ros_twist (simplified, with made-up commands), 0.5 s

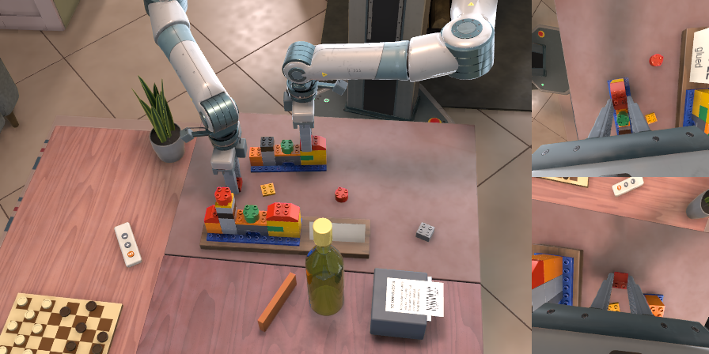R 701 -182 17, 0 0 -100, -98 -22 0, 31. L 575 -33 85, 0 0 -100, 95 30 0, 31. Base. Camera 1542 347 1323, -54 -28 -80, -35 93 -10

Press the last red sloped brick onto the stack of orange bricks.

right_twist: {linear: {x: 0.001, y: 0.000, z: -0.001}, angular: {x: 0.00, y: 0.00, z: 0.00}}
right_gripper: {position: 0.000}
left_twist: {linear: {x: 0.001, y: 0.000, z: 0.001}, angular: {x: -0.01, y: 0.00, z: 0.00}}
left_gripper: {position: 0.021}
cmd_vel: {linear: {x: 0.000, y: 0.000}, angular: {z: 0.000}}
